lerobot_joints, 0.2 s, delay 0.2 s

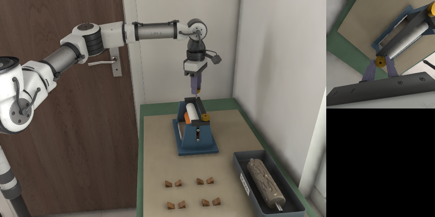R joints -57 102 95 72 -103 -89 -149, 820 228 169, 1 1 -100, -70 -71 -2, 28. Torso joints 634. Base. Camera 463 -614 583, 22 85 -48, 96 -28 -5
{"j1.pos": -57.5, "j2.pos": 102.4, "j3.pos": 94.9, "j4.pos": 71.8, "j5.pos": -102.6, "j6.pos": -88.7, "j7.pos": -149.2, "grip.pos": 26, "t1.pos": 633.8, "forward.pos": 0.0, "left.pos": 0.0, "turn_left.pos": 0.0}

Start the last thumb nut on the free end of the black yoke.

{"j1.pos": -57.5, "j2.pos": 101.5, "j3.pos": 95.3, "j4.pos": 72.2, "j5.pos": -101.8, "j6.pos": -88.0, "j7.pos": -149.4, "grip.pos": 17, "t1.pos": 633.9, "forward.pos": -0.1, "left.pos": 0.2, "turn_left.pos": 0.0}
